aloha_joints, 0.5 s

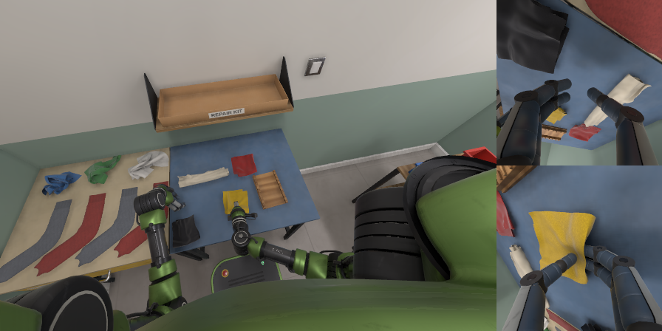R joints -58 -19 97 -74 -58 -86, 382 -26 807, 50 -1 -87, -86 6 -50, 5, tips 0 -12 144, 12 10 146, -12 10 146. L joints 7 -12 115 3 -61 -162, 464 229 891, 8 -24 -97, 94 34 0, 24, tips 0 21 146, 12 -20 146, -12 -20 146. Torso joints 699. Base. Camera 98 -16 1690, 51 -12 -85, -23 -97 0
[0.123, -0.210, 2.013, 0.054, -1.073, -2.835, 0.19, 0.000, 0.021, 0.146, 0.012, -0.020, 0.146, -0.012, -0.020, 0.146, -1.004, -0.336, 1.693, -1.290, -1.017, -1.504, 0.04, 0.000, -0.012, 0.144, 0.012, 0.010, 0.146, -0.012, 0.010, 0.146, 0.699, 0.000, 0.000, 0.000]

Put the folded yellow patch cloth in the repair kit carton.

[0.123, -0.210, 2.013, 0.054, -1.072, -2.835, 0.19, 0.000, 0.022, 0.146, 0.012, -0.020, 0.146, -0.012, -0.020, 0.146, -1.064, -0.355, 1.704, -1.291, -1.070, -1.477, 0.19, 0.000, -0.021, 0.145, 0.012, 0.021, 0.147, -0.012, 0.020, 0.146, 0.699, 0.000, 0.000, 0.000]
